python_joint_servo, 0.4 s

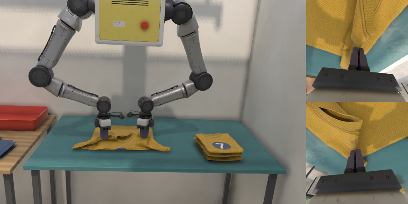R joints 14 28 -107 102 5 -72 37, 46 -89 64, 0 0 -100, 92 -40 0, 2. L joints -10 34 -81 104 -5 -69 12, 18 124 64, 0 0 -100, -95 -32 0, 3. Torso joints 647. Base. Camera -1334 -50 668, 96 -5 -29, -4 -100 5
right.servo_j([0.239, 0.480, -1.872, 1.782, 0.095, -1.261, 0.653])
right.gripper.move(0.002)
left.servo_j([-0.170, 0.590, -1.407, 1.819, -0.081, -1.211, 0.218])
left.gripper.move(0.003)
torso.move(0.647)
base.move(0.000, 0.000, 0.000)

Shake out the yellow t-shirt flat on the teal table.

right.servo_j([0.237, 0.476, -1.934, 1.827, 0.035, -1.315, 0.590])
right.gripper.move(0.000)
left.servo_j([-0.176, 0.616, -1.451, 1.865, -0.141, -1.237, 0.172])
left.gripper.move(0.000)
